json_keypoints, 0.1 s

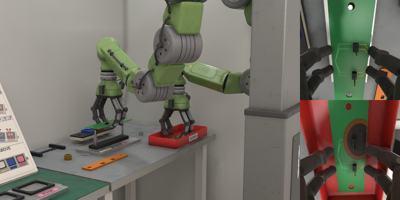R 320 -198 31, 0 0 -100, -100 1 0, 48, tips 18 -32 146, 18 32 146, -18 32 146, -18 -32 147. L 484 -1 91, 0 0 -100, -100 1 0, 53, tips 19 35 146, 18 -35 146, -18 -34 146, -18 35 146. Base. Camera -468 1256 407, 52 -84 -15, -85 -53 0
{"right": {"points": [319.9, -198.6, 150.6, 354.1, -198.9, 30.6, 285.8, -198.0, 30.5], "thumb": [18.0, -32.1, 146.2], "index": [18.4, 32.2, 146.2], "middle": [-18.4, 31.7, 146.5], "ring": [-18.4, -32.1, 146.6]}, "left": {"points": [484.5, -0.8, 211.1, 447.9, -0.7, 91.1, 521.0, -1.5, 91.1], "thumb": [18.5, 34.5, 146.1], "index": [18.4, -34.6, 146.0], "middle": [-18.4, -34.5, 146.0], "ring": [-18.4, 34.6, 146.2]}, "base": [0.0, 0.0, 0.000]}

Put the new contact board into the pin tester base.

{"right": {"points": [321.8, -198.6, 181.0, 352.6, -198.8, 60.9, 290.8, -198.1, 61.0], "thumb": [18.0, -31.1, 146.2], "index": [18.4, 30.2, 146.2], "middle": [-18.4, 29.7, 146.5], "ring": [-18.4, -30.1, 146.6]}, "left": {"points": [484.8, -0.5, 201.4, 455.9, -0.4, 81.4, 513.9, -1.1, 81.4], "thumb": [18.5, 23.5, 144.1], "index": [18.4, -17.6, 142.0], "middle": [-18.4, -17.5, 142.0], "ring": [-18.4, 16.6, 142.2]}, "base": [0.1, 0.0, 0.000]}
